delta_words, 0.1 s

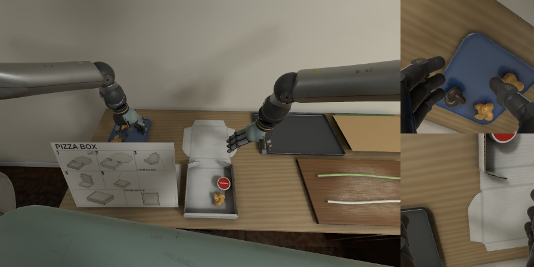R 197 590 351, -10 99 1, -99 -10 3, 126, tips 0 -82 141, 23 81 143, 0 81 143, -23 81 143. L -308 634 460, 1 100 1, -91 1 -42, 54, tips 0 37 145, 23 -35 147, 0 -35 147, -23 -36 147. Base. Head 9 54. Camera 751, 0 82 58, 100 0 0

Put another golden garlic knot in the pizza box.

R right 0t500500500i500500500m500500500r500500500 L left 65 down 2 near 3 ccw 2 open 1t500500499i500499499m500500500r500500499 B500500500
